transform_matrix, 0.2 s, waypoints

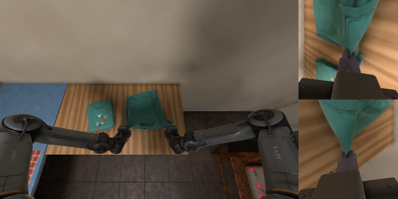R 372 -132 114, 59 7 -81, 81 -5 58, 3. L 373 152 118, 59 -7 -81, -81 -5 -58, 4. Base. Head 0 66. Camera 219 0 926, 41 0 -91, 0 -100 0
right matrix: -0.001 0.810 0.587 0.372 0.997 -0.047 0.067 -0.132 0.082 0.585 -0.807 0.114; gripper: 0.003
left matrix: 0.000 -0.810 0.587 0.373 -0.996 -0.051 -0.069 0.152 0.086 -0.585 -0.807 0.118; gripper: 0.004
base: 0.000 0.000 0.000
head: 0.000 1.150

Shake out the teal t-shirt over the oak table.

right matrix: 0.001 0.792 0.611 0.345 0.998 -0.044 0.055 -0.132 0.070 0.609 -0.790 0.090; gripper: 0.000
left matrix: -0.002 -0.793 0.610 0.345 -0.997 -0.042 -0.058 0.152 0.071 -0.608 -0.791 0.094; gripper: 0.000
